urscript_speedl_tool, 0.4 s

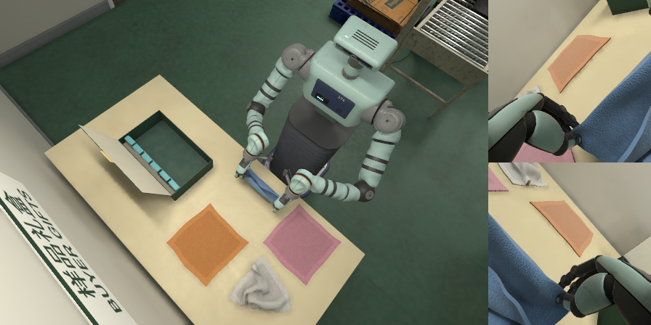R 81 1185 471, 4 100 3, -69 5 -72, 1, tips 15 34 103, 24 46 105, 4 48 105. L 235 1185 325, 3 100 4, 69 -5 72, 1, tips 12 -33 104, 19 -46 105, 4 -48 105. Base. Camera 1257, 7 91 41, 100 -7 0

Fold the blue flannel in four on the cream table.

speedl(in_tool([0.000, 0.011, -0.095, -0.06, -0.01, 0.00]), a=5) # right
rq_move(255) # right
set_thumb([0.000, 0.000, 0.000]) # right
set_index([0.000, 0.000, 0.000]) # right
set_middle([-0.001, -0.002, 0.001]) # right
speedl(in_tool([-0.003, -0.008, -0.092, 0.07, 0.00, 0.00]), a=5) # left
rq_move(255) # left
set_thumb([0.000, 0.000, 0.000]) # left
set_index([0.000, 0.000, 0.000]) # left
set_middle([0.000, 0.000, 0.000]) # left
set_base([0.000, 0.000, 0.000])
